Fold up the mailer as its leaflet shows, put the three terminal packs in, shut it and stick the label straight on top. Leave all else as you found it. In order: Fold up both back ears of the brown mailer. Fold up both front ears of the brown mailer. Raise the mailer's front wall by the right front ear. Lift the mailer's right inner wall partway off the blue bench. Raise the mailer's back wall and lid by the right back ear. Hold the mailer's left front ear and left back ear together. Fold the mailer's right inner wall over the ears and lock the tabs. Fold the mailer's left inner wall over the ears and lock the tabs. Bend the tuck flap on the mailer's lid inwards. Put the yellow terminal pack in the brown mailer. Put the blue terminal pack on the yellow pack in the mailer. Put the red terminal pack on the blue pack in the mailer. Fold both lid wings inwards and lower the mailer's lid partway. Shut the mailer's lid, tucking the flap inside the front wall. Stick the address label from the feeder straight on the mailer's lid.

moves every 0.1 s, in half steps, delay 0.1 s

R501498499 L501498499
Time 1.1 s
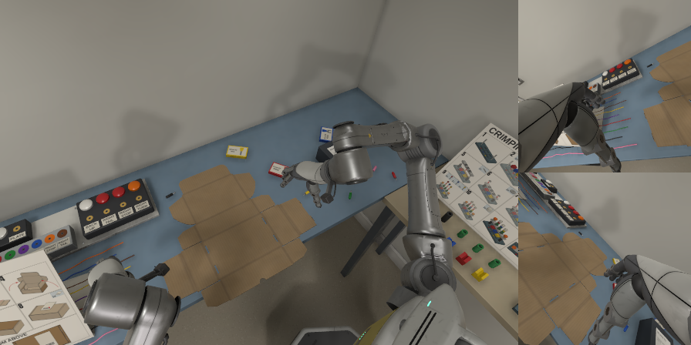C552 R534688374500600500426500567104t509490633i525612635m507613635r489613631e622663402 L425683305500600500574500433104t509510633i525388635m507387635r489387631e438682214

Li499500500m500502500
Li497500500m499521498r499511501
Li494500500m498547484r499545493
Li493500500m500559458r500564468
Lm501543453r501556443
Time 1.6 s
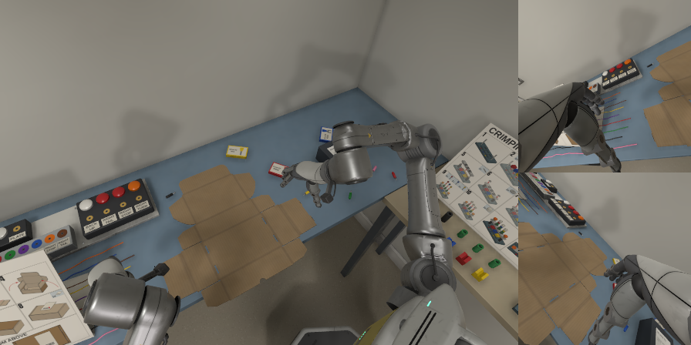C552 R534688374500600500426500567104t509490633i525612635m507613635r489613631e622663402 L425683305500600500574500433089t509510633i521388635m505422627r488416630e438682214

Li497500500m502519465r502527448
hold
Lm500502493
Lm500500495r500499498
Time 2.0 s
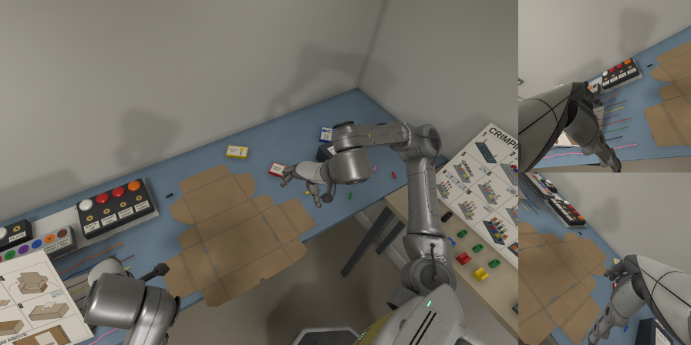C552 R534688374500600500426500567104t509490633i525612635m507613635r489613631e622663402 L425683305500600500574500433073t509510633i517388634m507453584r489457573e438682214

Ri499500500m500498500
Ri497500500m499479498r500489501
Ri494500500m498453484r499455493
Ri493500499m500441458r499436468
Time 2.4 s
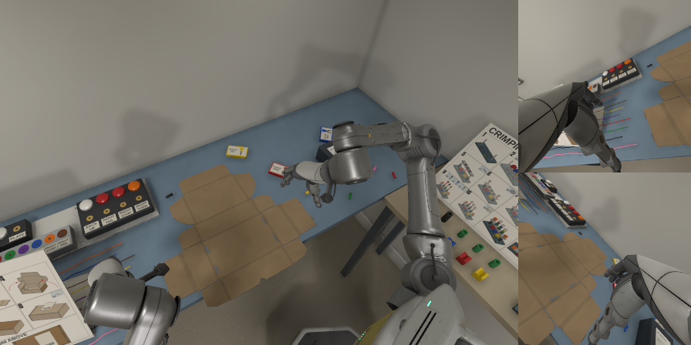C552 R534688374500600500426500567104t509490633i524612635m506608635r489611632e622663402 L425683305500600500574500433074t509510633i516388634m506453580r489456572e438682214

Rm501457453r500445443
Rm502481465r501474448
Rm501496486r501494475
Ri499500500m500498493r501499493
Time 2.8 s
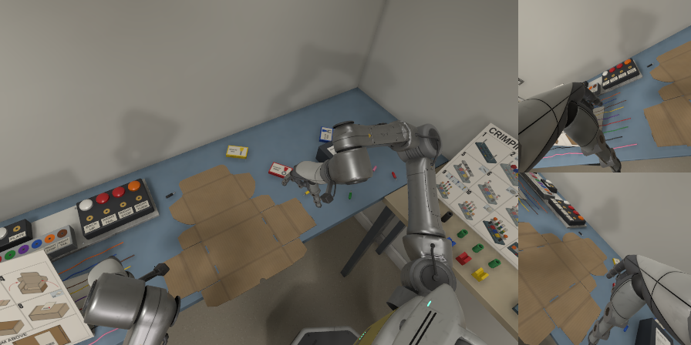C552 R534688374500600500426500567074t509490633i517612634m506548586r488543576e622663402 L425683305500600500574500433074t509510633i516388634m506452580r489456572e438682214

Rm500499495r501500497
Rm500500496
R501492499e499496501 L501492499e500496503
R501486499r500500499e499488501 L501484499e500488503
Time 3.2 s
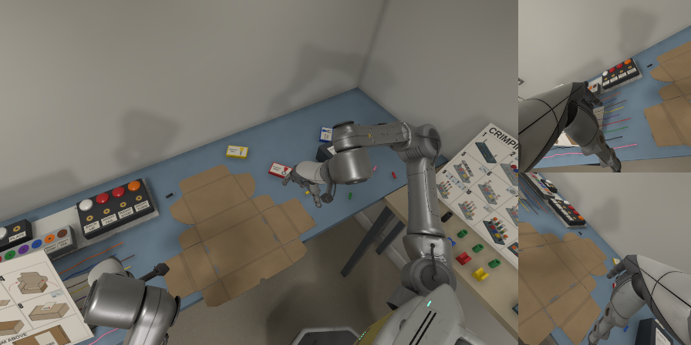C552 R534688374500600500426500567073t509490633i516612634m507547580r490543572e622663402 L425683305500600500574500433074t509510633i516388634m506452580r489456572e438682214

R503478497e499480501 L503476497e500480503
R504472499e499474501 L504472499e500474503
R503464500e499468501 L503466500e500468503
R501458499e496462501 L501458499e499462504
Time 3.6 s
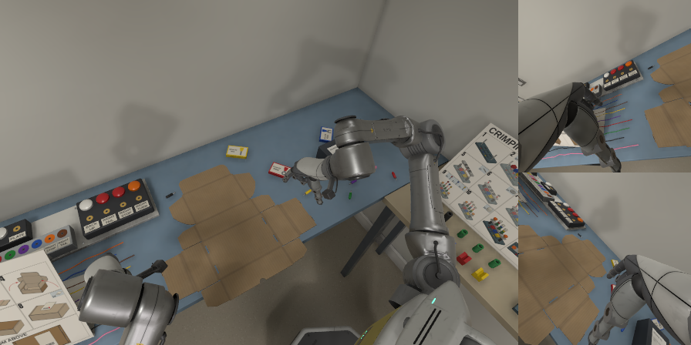C552 R534683374500600500426500567074t509490633i516612634m507547580r490543571e622659402 L426677305500600500574500433074t509510633i516388634m506452580r489456572e438678214

R501452499e496458501 L501452499e499458504
R501448499e497454500 L501446499e500454506
R501446499e496454499 L501444499e499452507
R501448499e494456500 L501448499e500456506
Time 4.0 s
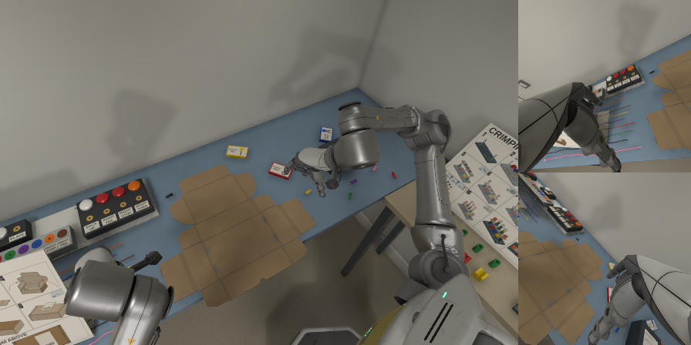C552 R534673374500600500426500568074t509490633i516612634m507547580r490543571e622649402 L425667305500600500574500433074t509510633i516388634m506452580r489456572e438669215

R501454499e496458501 L503454500e499458504
R501454499e497458500 L504454499e500458503
R501460499e499462501 L503460497e499462501
R503456497e497460500 L501456499e500460503
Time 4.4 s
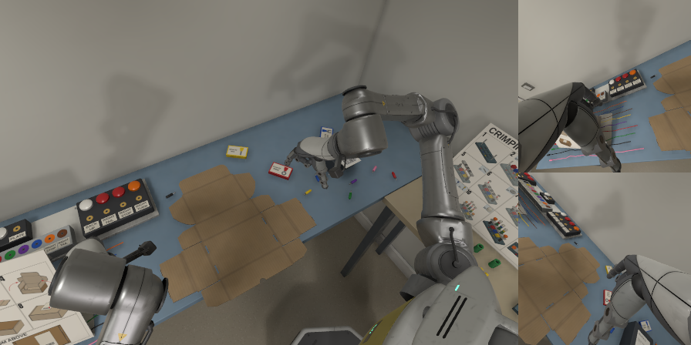C552 R534663374500600500426500567074t509490633i516612634m507547580r490543571e622640402 L426658305500600500574500433074t509510633i516388634m506452580r489456572e438659215

R503460497e499462501 L501460499e499462504
R501458499e499462501 L501458499e499462504
R501460499e497462503 L501458499e499462504
R501454499e496460501 L501454499e499458504
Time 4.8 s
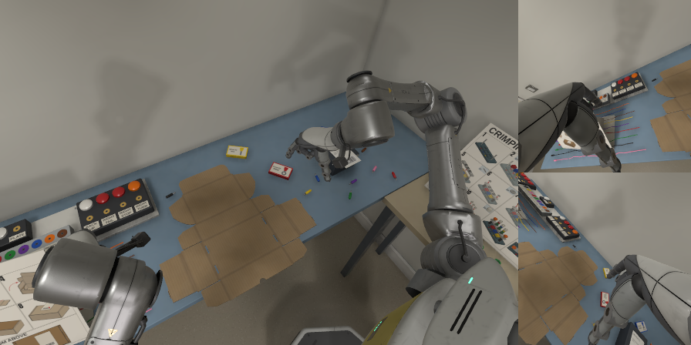C552 R534654374500600500426500567074t509490633i516612634m507547580r490543571e622631402 L425649305500600500574500433074t509510633i516388634m506452580r489456572e438651215

R501456499e497460500 L504456499e500458503
R501460499e499464501 L504460499e500464503
R504462499e499466501 L503460497e499466504
R504460499e497464503 L501460499e499464504
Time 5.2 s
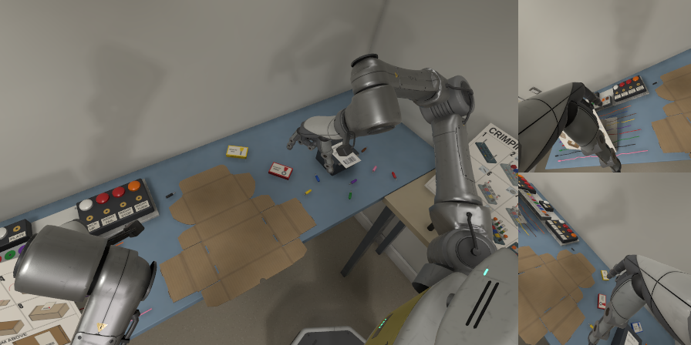C552 R534646374500600500426500567074t509490633i516612634m507547580r490543571e622623402 L426641305500600500574500433074t509510633i516388634m506452580r489456572e438642215

R501454499e496458501 L501454499e499458504
R501454499e497456500 L501454499e500456503
R501458499e497460500 L503456497e500460503
R503458497e497462500 L503458497e499462504
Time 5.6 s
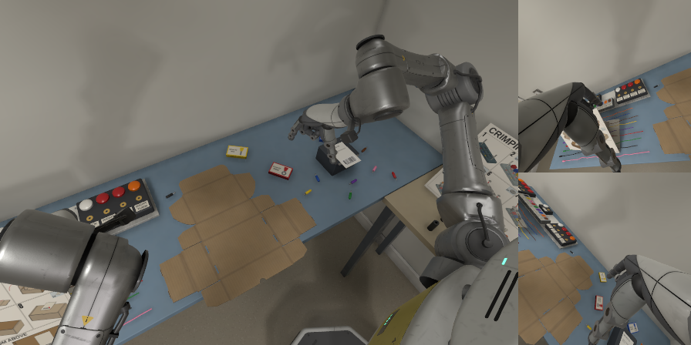C552 R534638374500600500426500567074t509490633i516612634m507547580r490543571e622614402 L425633305500600500574500433074t509510633i516388634m506452580r489456572e438633215

R501458499e496462501 L503458500e499462504
R501458499e497462503 L501458499e499462504
R501456499e496460501 L501456499e499460504
R503456497e497460500 L501456499e500460503
